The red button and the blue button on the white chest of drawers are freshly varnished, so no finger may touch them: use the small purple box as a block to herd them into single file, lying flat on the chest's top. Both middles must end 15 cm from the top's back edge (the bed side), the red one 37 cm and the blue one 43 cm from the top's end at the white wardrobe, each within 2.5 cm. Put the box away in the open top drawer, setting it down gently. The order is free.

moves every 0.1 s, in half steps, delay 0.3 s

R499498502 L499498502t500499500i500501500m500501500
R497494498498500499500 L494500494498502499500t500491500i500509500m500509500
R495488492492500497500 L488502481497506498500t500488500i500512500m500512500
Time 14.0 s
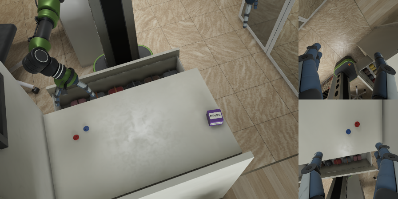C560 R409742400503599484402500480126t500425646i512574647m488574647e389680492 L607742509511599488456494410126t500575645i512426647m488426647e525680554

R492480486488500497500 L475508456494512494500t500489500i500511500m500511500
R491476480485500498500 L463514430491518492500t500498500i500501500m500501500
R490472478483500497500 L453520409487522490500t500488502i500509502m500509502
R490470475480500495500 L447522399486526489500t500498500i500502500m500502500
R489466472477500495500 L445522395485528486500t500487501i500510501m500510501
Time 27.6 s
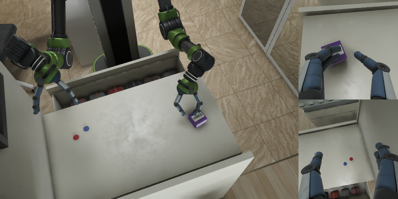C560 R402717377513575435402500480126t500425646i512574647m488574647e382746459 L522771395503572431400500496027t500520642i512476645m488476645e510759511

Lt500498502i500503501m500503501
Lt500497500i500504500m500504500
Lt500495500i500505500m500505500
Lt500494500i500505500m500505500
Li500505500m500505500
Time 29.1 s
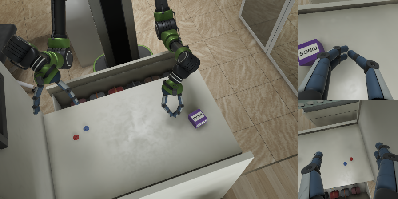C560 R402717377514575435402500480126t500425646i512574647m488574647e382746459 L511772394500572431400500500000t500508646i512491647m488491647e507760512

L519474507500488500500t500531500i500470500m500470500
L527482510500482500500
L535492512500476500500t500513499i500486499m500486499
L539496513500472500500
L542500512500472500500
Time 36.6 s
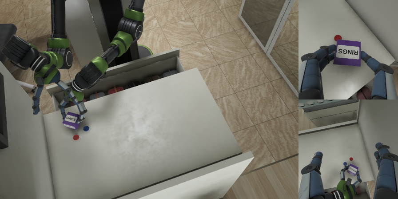C560 R402717377514575435402500480126t500425646i512574647m488574647e382746459 L396776394480572434404500529055t500535645i512464647m488464646e463749503

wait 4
L508502498
L517508496499502502500
L528510494
L536508492
L542504489
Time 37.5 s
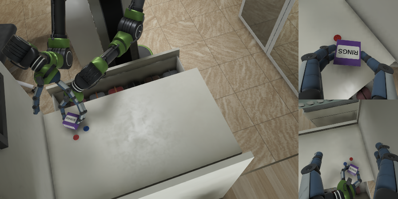C560 R402717377514575435402500480126t500425646i512574647m488574647e382746459 L396777394479572434404500530055t500535645i512464647m488464646e463749503

L549500486
L560500483
L568498481
L573498481
L574498480
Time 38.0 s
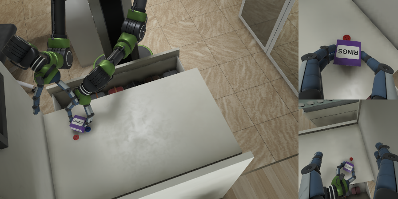C560 R402717377514575435402500480126t500425646i512574647m488574647e382746459 L405779391478571434405499530055t500535645i512464647m488464646e467750502

L572498479
L573498477
L573496477
L575498478
L574498480
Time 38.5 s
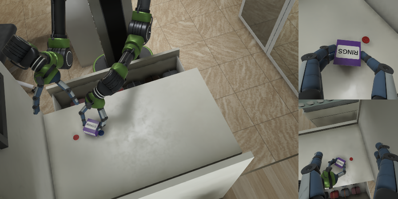C560 R402717377514575435402500480126t500425646i512574647m488574647e382746459 L421779386478572434405499530055t500535645i512464647m488464646e474750500

L574498480
L574498480
L574498480
L572498479
L572496479
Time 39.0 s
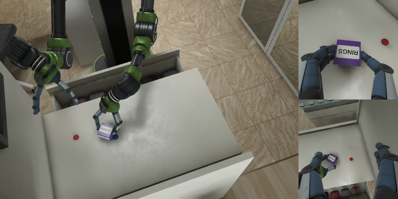C560 R402717377514575435402500480126t500425646i512574647m488574647e382746459 L438779381478572434405499530055t500535645i512464647m488464646e481749497

L575496478
L574498480
L574498480
L574498480
L571498480
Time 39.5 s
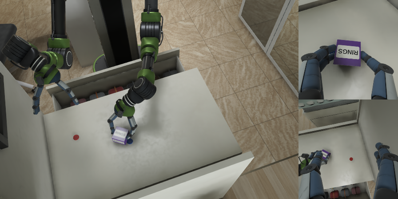C560 R402717377514575435402500480126t500425646i512574647m488574647e382746459 L456779375478571434405499530055t500535645i512464647m488464646e490745493

L566498480
L553498486
L536494492
L512484500
L490472505
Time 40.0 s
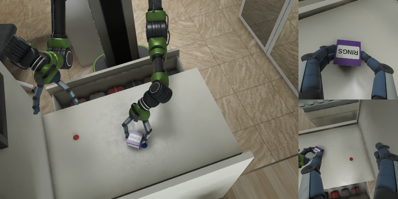C560 R402717377514575435402500480126t500425646i512574647m488574647e382746459 L470779370478572434405499530055t500535645i512464646m488464646e495741489

L458462511500498500500
L427460516
L401470519500498500500
L388484522500498500500
L383494522500498500500
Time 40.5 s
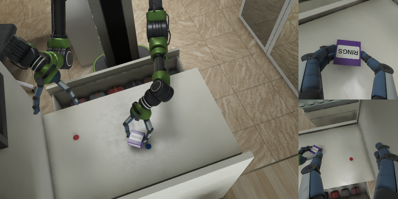C560 R402717377514575435402500480126t500425646i512574647m488574647e382746459 L469774370479572434405499530055t500535645i512464646m488464646e496740488

L381496521
L381496521499498502500
L381498521499496502500
L381498521
L381498521500498500500
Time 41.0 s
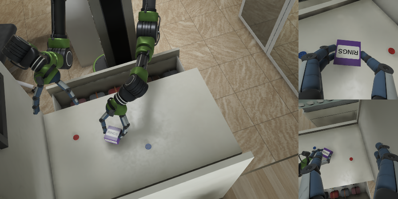C560 R402717377514575435402500480126t500425646i512574647m488574647e382746459 L443772374480572433404499528055t500535645i512464646m488464646e485743491

L383496522500498500500
L381496521
L383498522500496500500
L383500522
L387504519
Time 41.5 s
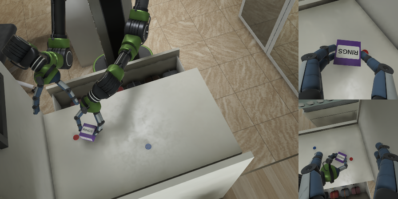C560 R402717377514575435402500480126t500425646i512574647m488574647e382746459 L416772378481572433403499526055t500535645i512464646m488464646e472742493

L396512520
L420518516
L448518512499498502500
L477510507
hold
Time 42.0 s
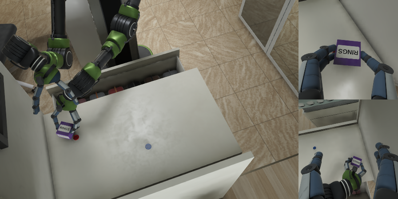C560 R402717377514575435402500480126t500425646i512574647m488574647e382746459 L388774382483572433403500524055t500535645i512464646m488464646e456732492

hold
L501496503
hold
hold
L508504503
L515510502
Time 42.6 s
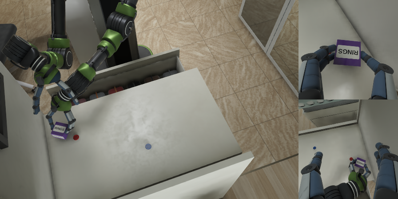C560 R402717377514575435402500480126t500425646i512574647m488574647e382746459 L385776382483572432403499523055t500535645i512464646m488464646e454730492

L526514500501502498500
L535510496
L545506492
L552502492
L561498489
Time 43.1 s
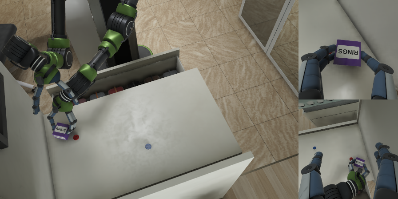C560 R402717377514575435402500480126t500425646i512574647m488574647e382746459 L387778382483572433403499524055t500535645i512464646m488464646e455731492

L569496487
L573498484
L576498484
L576496484
L576496484
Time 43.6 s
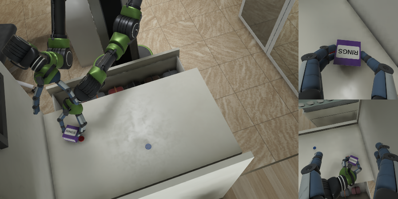C560 R402717377514575435402500480126t500425646i512574647m488574647e382746459 L399779379483572433403499524055t500535645i512464646m488464646e461735491

L576496484
L576498484
L576498484
L576498484
L578498485498498499500
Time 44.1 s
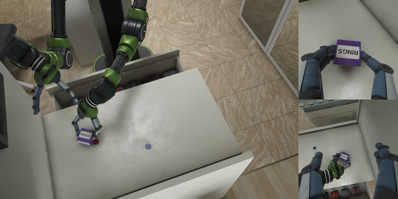C560 R402717377514575435402500480126t500425646i512574647m488574647e382746459 L418779374483572433403499525055t500535645i512464646m488464646e471739490

L576498484
L575498485
L576496484500500500500
L576498484
L576496484
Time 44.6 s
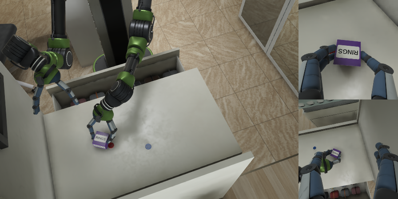C560 R402717377514575435402500480126t500425646i512574647m488574647e382746459 L433779370483572432403500524055t500535645i512464646m488464646e478739489

L573496484
L571496485
L556496490
L539498494
L520496498
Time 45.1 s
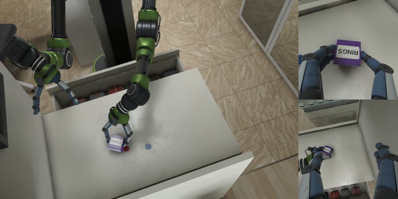C560 R402717377514575435402500480126t500425646i512574647m488574647e382746459 L452779366483572433403500524055t500535645i512464646m488464646e487736485

hold
hold
hold
hold
hold
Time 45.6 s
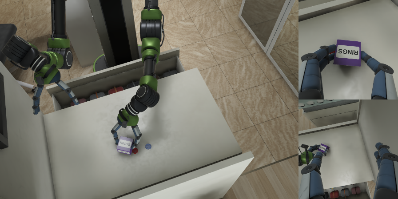C560 R402717377514575435402500480126t500425646i512574647m488574647e382746459 L458779364483572433403500524055t500535645i512464646m488464646e489735484

L497484505
L488468511500502500500
L472454534500506500500
L456450560500512500500
L448464588500518500500
L444478606501522498500
L442492617503526499500
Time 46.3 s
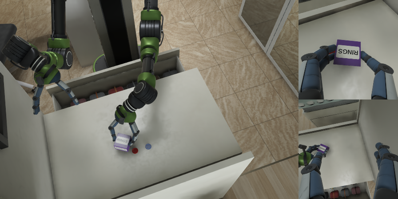C560 R402717377514575435402500480126t500425646i512574647m488574647e382746459 L455773367482572433403500526055t500535645i512464646m488464646e488737486

L442494617503526499500
L442496620503528499500
L442496620503528499500
L441498619503528499500
L441498619503528499500
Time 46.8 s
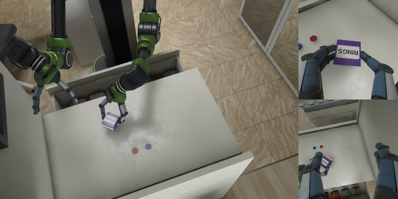C560 R402717377514575435402500480126t500425646i512574647m488574647e382746459 L442769391471573438410500543055t500535645i512464646m488464646e485751499

L441498619503528499500
L442498620502528501500
L441498619502528501500
L442500617503526499500
L445512612503526499500
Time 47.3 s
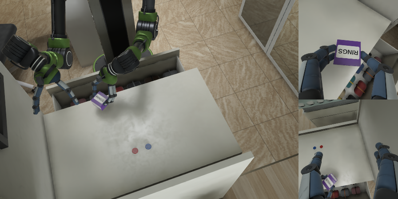C560 R402717377514575435402500480126t500425646i512574647m488574647e382746459 L428769418459574447421500561055t500535645i512464646m488464646e483761513

L450532603503524499500
L461564582502520501500
L471594558502514501500
L486616531
L494626513
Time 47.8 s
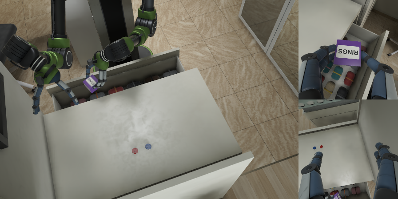C560 R402717377514575435402500480126t500425646i512574647m488574647e382746459 L415772443450575456434500575055t500535645i512464646m488464646e481768526

L500630504
L502630504
L501624503
L503616502
L502590501
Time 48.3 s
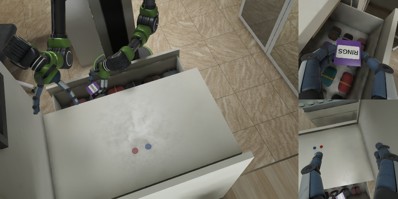C560 R402717377514575435402500480126t500425646i512574647m488574647e382746459 L412800448448575459438499578055t500535645i512464646m488464646e483772536

L502560501
L501530503
hold
hold
hold
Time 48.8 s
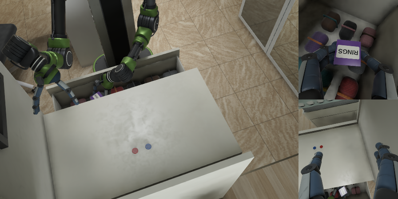C560 R402717377514575435402500480126t500425646i512574647m488574647e382746459 L412821448448575459438499578055t500535645i512464646m488464646e484772537

L502498501
L502502501
L502506501
L502508501
L502508501
L501510503
L501510503
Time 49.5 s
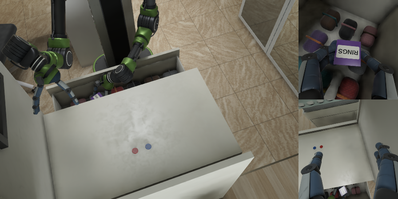C560 R402717377514575435402500480126t500425646i512574647m488574647e382746459 L412823448448575459438499578055t500535645i512464646m488464646e484772537

L501512503
L502498501
hold
hold
hold
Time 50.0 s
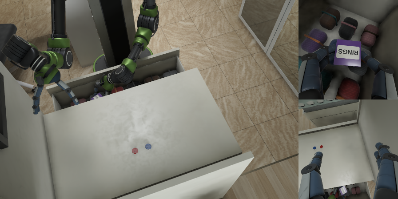C560 R402717378514575435402500480126t500425646i512574647m488574647e382746459 L412825448448575459438499578055t500535645i512464646m488464646e484772537

L501498503
hold
Lt500490499i500510498m500509499
Lt500496500i500504500m500503500
Lt500501500i500499500m500499500
Lt500502500i500498500m500498500
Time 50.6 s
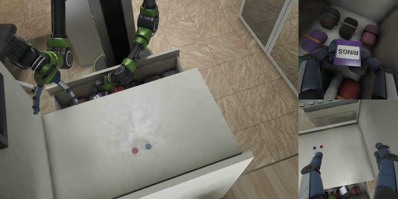C560 R402717377514575435402500480126t500425646i512574647m488574647e382746459 L412824448448575459438499578055t500536645i512464646m488464646e484772537

Lt500503500i500497500m500497500
Lt500504500i500496500m500496500
Lt500511500i500490500m500490500
Lm500492500
Lt500507500m500494500
hold
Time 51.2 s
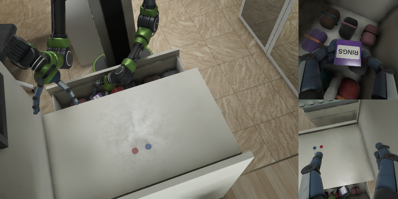C560 R402717377514575435402500480126t500425646i512574647m488574647e382746459 L412825448448575459438499578061t500539645i512461646m488461646e484772537

L499496502
L499484502m500499500
L501464503
L502432501
L501402503
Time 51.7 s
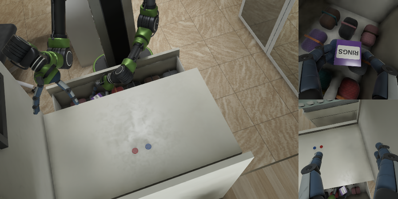C560 R402717377514575435402500480126t500425646i512574647m488574647e382746459 L412824448448575459438499578079t500548646i512453646m488453647e484772537

L501380503
L504372505
L507370507499500497500
L513372510500502496500
L518374516502502497500
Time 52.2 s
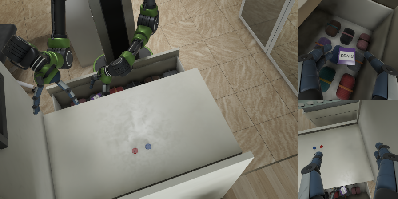C560 R402717377514575435402500480126t500425646i512574647m488574647e382746459 L412805449448575459437499578079t500548646i512453646m488453647e484772538

L521380520502502497500
L518404516502500497500
L513432513502500497500
L507462507
L504484505
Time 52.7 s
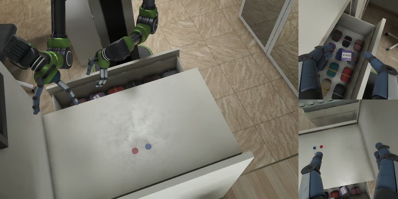C560 R402717377514575435402500480126t500425646i512574647m488574647e382746459 L416775452450577460438500578079t500548646i512453646m488453647e482770532

hold
hold
hold
hold
L501500503
